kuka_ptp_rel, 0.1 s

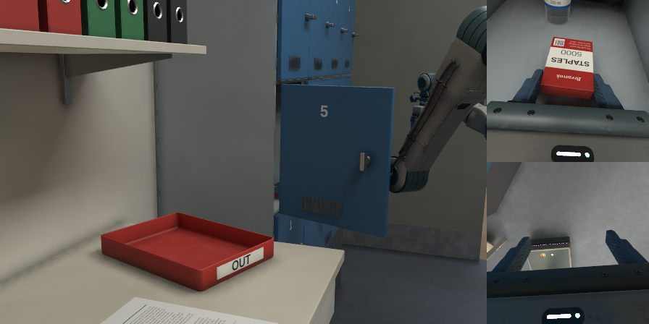R joints 48 0 68 0 -116 0, 724 -240 986, 0 0 -100, 0 -100 0, 110. L joints 29 2 57 -56 -51 -108, 770 402 831, 58 67 -46, 75 -66 0, 71. Torso joints 820. Camera -742 1209 1256, 89 -41 -19, -42 -91 0

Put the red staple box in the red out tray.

R: PTP_REL {A1 -0.04, A2 0.01, A3 0.10, A4 0.02, A5 -0.05, A6 0.00}
L: PTP_REL {A1 -0.90, A2 -0.41, A3 2.98, A4 0.81, A5 -1.38, A6 -1.95}
L: GRIP(60.9)
